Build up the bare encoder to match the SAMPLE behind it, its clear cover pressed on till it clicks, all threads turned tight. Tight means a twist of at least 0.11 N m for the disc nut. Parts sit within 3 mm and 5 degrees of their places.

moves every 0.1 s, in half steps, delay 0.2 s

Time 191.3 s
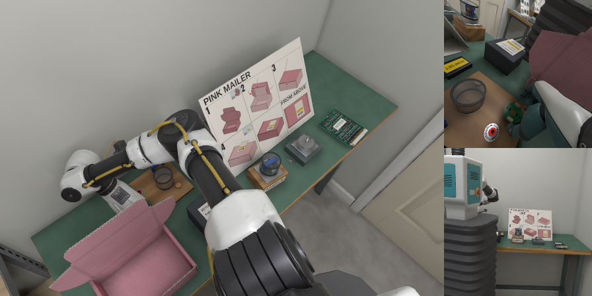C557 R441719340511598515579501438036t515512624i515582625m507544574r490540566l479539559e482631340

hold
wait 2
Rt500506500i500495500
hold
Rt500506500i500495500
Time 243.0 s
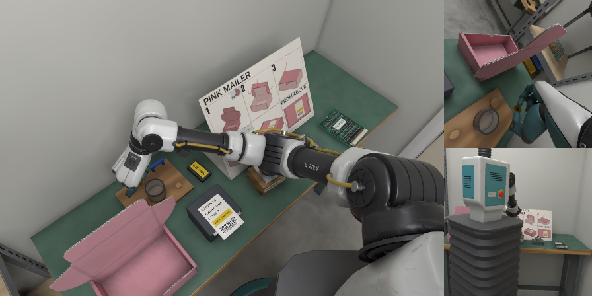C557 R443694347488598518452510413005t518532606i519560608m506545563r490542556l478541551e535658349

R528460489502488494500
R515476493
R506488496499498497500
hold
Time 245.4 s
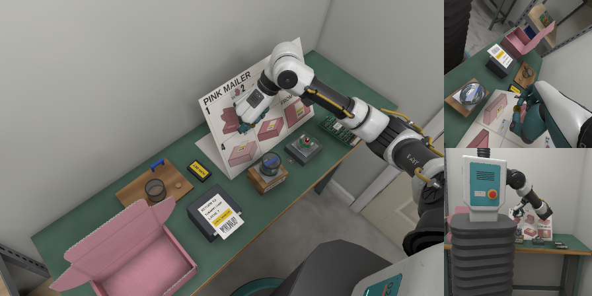C557 R525679387503598521421515441006t518532606i519560608m506545563r490543556l478542551e600650353

B500500433
B500501439
B500501447
B500500455
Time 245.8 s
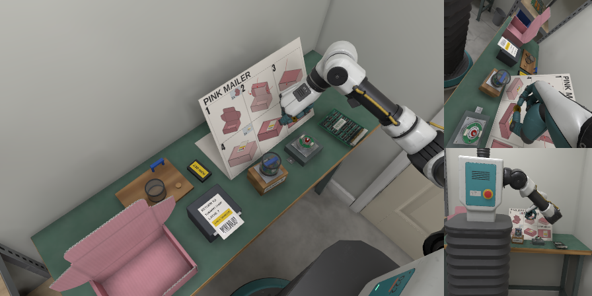C557 R555679391508598520410515459006t518532606i519560608m506545563r490543556l478542551e622650341

B500500463
B500500473
B500500484
hold
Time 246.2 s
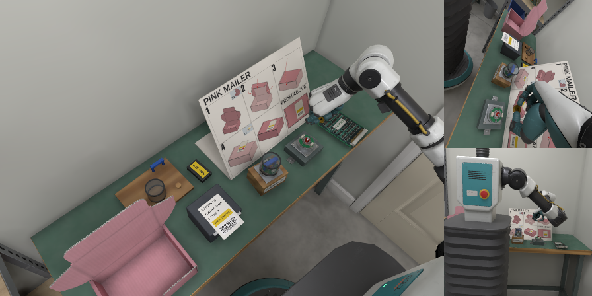C557 R573679390510598519406515471006t518532606i519560608m506545563r490543556l478542551e634650331

hold
hold
R497506501499496502500 B500500500
R496516505499492504500
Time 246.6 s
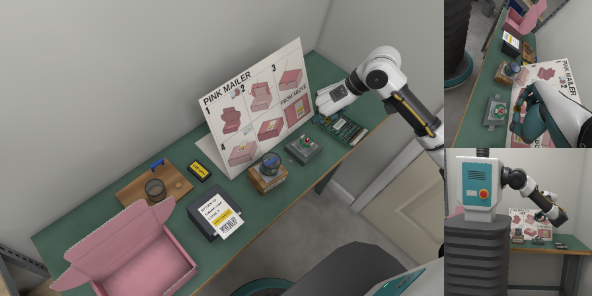C557 R575679390511598519405515473006t518532606i519560608m506545563r490543556l478542551e636650329

R492532510498484506500
R491546514499478508500
R487564517498472510500
R487576519498468512500
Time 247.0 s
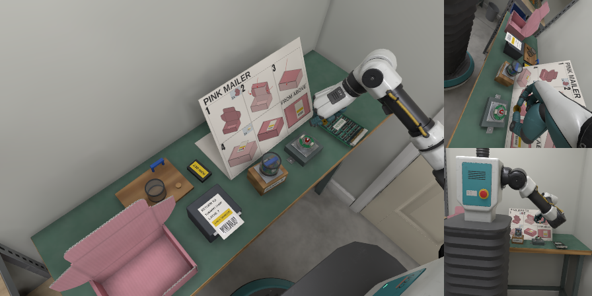C557 R574684392506598518407512465006t518532606i519560608m506545563r490543556l478542551e633652329

R487576519498468512500
R489570517498470510500
R489556511499478508500
R492542504500484506500
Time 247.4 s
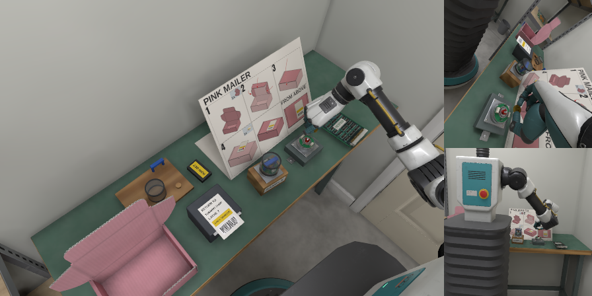C557 R571700396494598516416504446006t518532606i519560608m506545563r490543556l478542551e622658330

R497526501
R500514500
R501506498502500501500
hold
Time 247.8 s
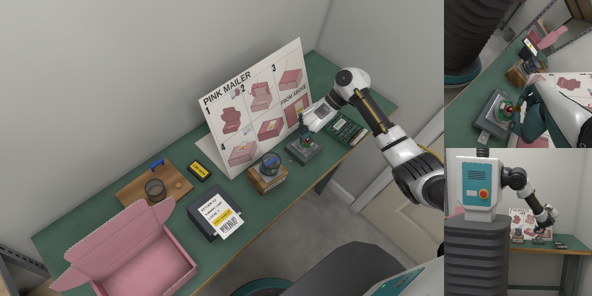C557 R570708397489598515422500438006t518532606i519560608m506545563r490543556l478542551e614659332

hold
R499496497
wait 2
R498498493503500499500
R497498490504500500500
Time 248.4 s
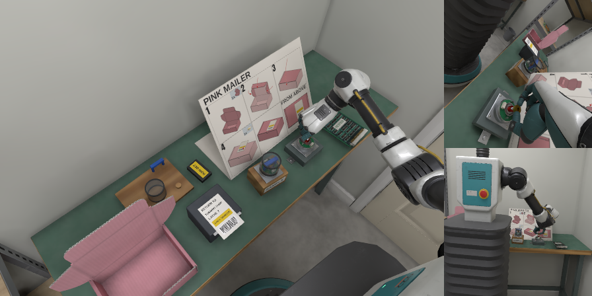C557 R570709397488598515422500438006t518532606i519560608m506545563r490543556l478542551e614659332

R498500493504500500500
R500500496
R499504497t500503499i501494497
R499506497
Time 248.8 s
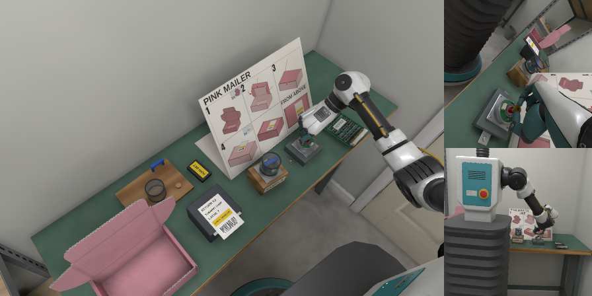C557 R570709397489598517422502438006t518532606i519560608m506545563r490543556l478542551e615660331

R499506497
R499502497
R499500497
hold
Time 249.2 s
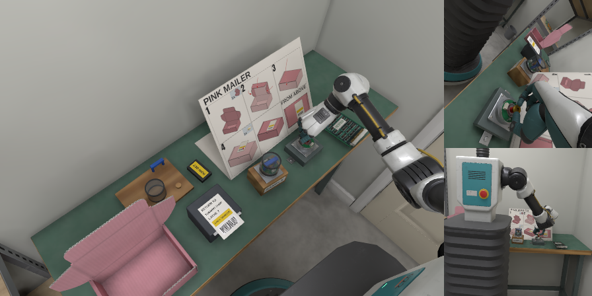C557 R570711397489598518422502438006t518532607i519560608m506545563r490543556l478542551e614660330

hold
R499498497500516500500t500506497i501492496m500500501r500500501l501499501
R501500498498538499500t500509495i501490494
R503500499494564498500
R502500501491584497500r500500499
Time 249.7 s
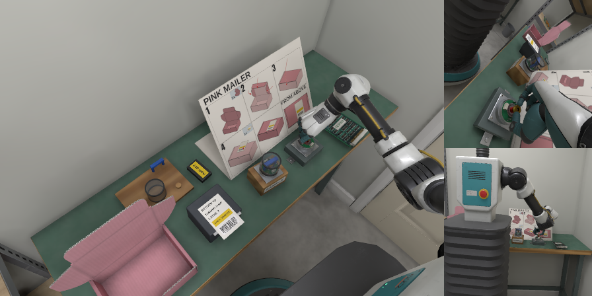C557 R570711397490598518417502444006t518532607i519559608m506545563r490543556l478542551e615661330

R502500501485594499500t501509496m500500499l500500499
R503500499485594501500
R503500499484592503500
R503502497485590505500
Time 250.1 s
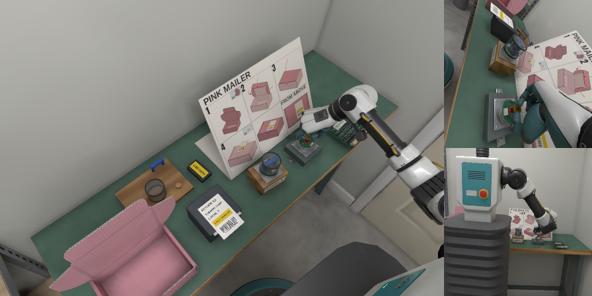C557 R571711397500599514401501489006t518532606i518560607m506545563r490543556l478541551e624663322

R504502495488586508500
R504502495491586507500
R502502494494588504500
R502502494497592501500
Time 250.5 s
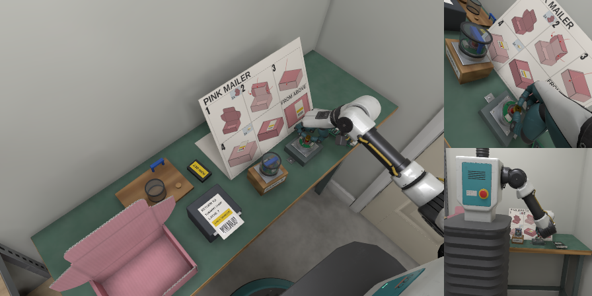C557 R571712397501600502417500556005t518532606i518560607m506545562r490543556l478541551e628666314

R502502494500596500500
R500502494500598500500
R500502494500600500500
R500502494498600499500
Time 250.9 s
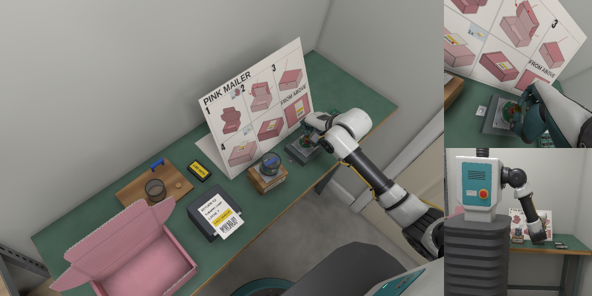C557 R572712396500600500468500595005t518532606i518560607m506545562r490543556l478541551e619674304

R500502494499600497500
R498502495499600497500
R498502495501598498500
R498502495500598500500
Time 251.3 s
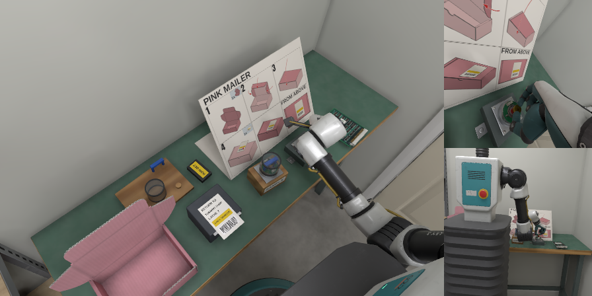C557 R572712396499600500528500596006t518532606i518560607m506545562r490543556l478541551e599679301

R498502495500600500500
R497502497498600499500
R497502497498600499500
R497500497498592499500
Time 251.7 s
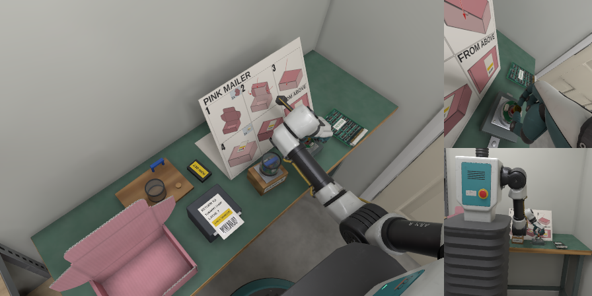C557 R572712395499600501587500549006t518532606i518560607m506545562r490543556l478541551e583675308

R499500497499560497500
hold
R501500498500506500500
hold
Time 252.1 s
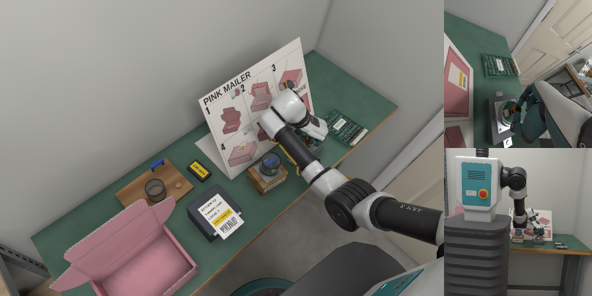C557 R571712395501600500600499499006t517532606i518560607m506545562r490543556l478541551e574667320

hold
R499500497500498500500t500504498i501494497
R498500499500490500500t499500500i500499500
R498502499500448500500t500498500i500502500
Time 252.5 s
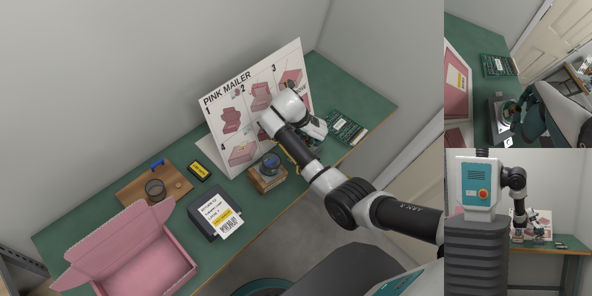C557 R571712395500600500600500498006t517532606i518560607m506545562r490543556l478541551e574667320

R500500500500404500500t500495501i500504500
R503498497500380500500
R503494497502376501500t500498500
R503496499502376501500i499502500m500499505r500498504l500500503
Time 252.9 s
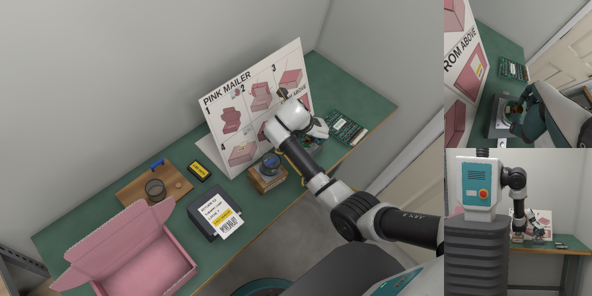C557 R571713396500600499591500542010t517529607i518563607m506545562r490543556l478541551e578672313

R500496500502374501500m500498507r500499504l500499503
R499496502502376501500m500498507r500498507l501498506
R499496502502376501500m500500506l500499503
R497496501502380501500m500500505r500500504l500500502
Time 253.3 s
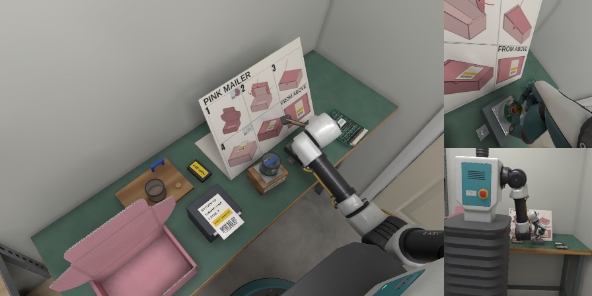C557 R572712396500600499526501597012t517528607i517566608m506544568r490542559l478541553e596679301

R496496500499386502500r500500502l500500502
R496496500499392502500r500500502
R496494500499396502500r500500502
R496494500499400502500r500500502l501500501
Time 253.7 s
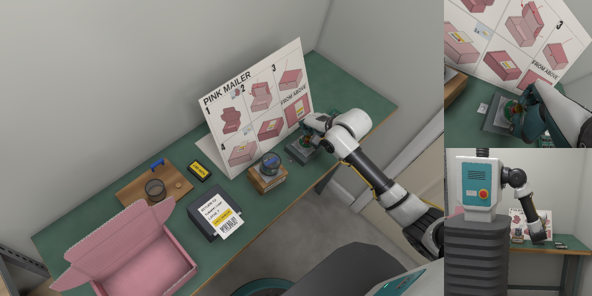C557 R572713396501600500447501585012t517528607i517566608m506543574r490541564l478540557e619674304

R497494501499400502500l501500501
R497496501499400502500
R496494499497398501500l500500501
R494494498497394501500t500505500i500495500
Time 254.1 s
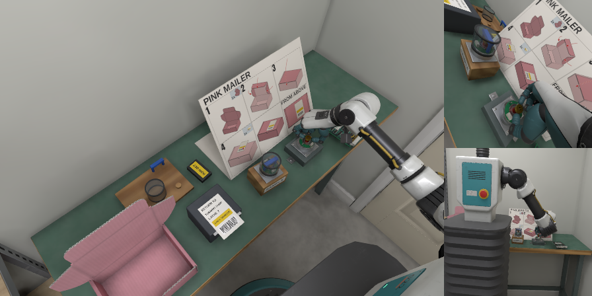C557 R571713396501600501404501529012t517528607i517566608m506543574r490541566l479539559e627665317

R494494498499392502500
R495494496499394502500i500495500
R498494495498430499500t501500500i500499500
R498494495498476499500t501501498i501497498r500500499l501500499
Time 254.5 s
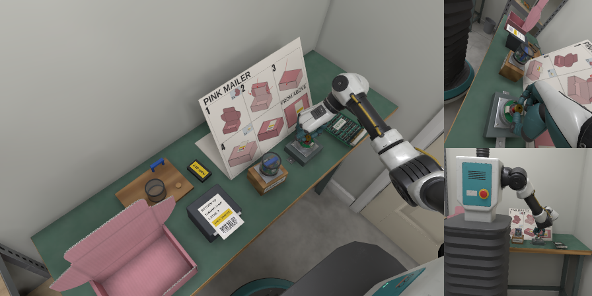C557 R571713397500600501410500457006t517532607i518562608m506543574r490541566l478539559e612660331

R501496496499536497500t500505496i501494496m500500497r500500497l501500497
R503496497501582498500t500509495i501491495
R505496498500604500500i501493497m500500497r500500497l500500497
R503494497500608500500t501509497i501491497m500500497r500500497l500500498
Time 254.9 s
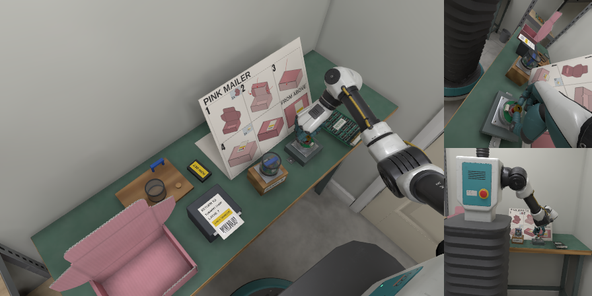C557 R570712397500600500415500447005t518531606i518560607m506543573r490541565l479540558e606658335

R501496498500606500500m500500497r500500497l501500498
R501496498502602501500i502491496m500500497r500500497l501501498
R501496496502600501500m500500497r500500497l500501498
R501496496502600501500
